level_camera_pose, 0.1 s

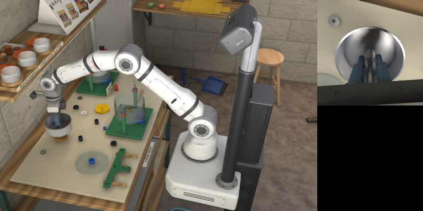R -446 1047 1274, -1 100 1, -9 -1 100, 19. Base. Camera 1166, 1 60 80, 100 -1 0
R389762568499600501491499600019 B500500500

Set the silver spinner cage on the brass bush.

R389758569499600501491499600009
